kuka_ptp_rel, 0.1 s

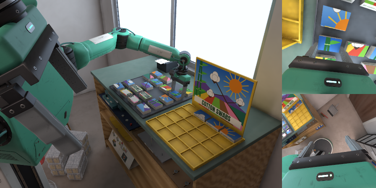R joints -1 122 46 114 -47 87 -151, 408 -297 520, 35 19 -92, 30 -95 -8, 110. L joints 90 70 -107 77 -80 80 48, 559 579 34, -12 -10 -99, -68 73 1, 75. Torso joints 611. Base. Camera 537 -505 673, -15 84 -51, 99 15 -5

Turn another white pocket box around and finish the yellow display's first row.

L: PTP_REL {A1 0.21, A2 0.41, A3 0.12, A4 0.60, A5 -0.27, A6 -0.20, A7 0.23}
L: GRIP(72.0)
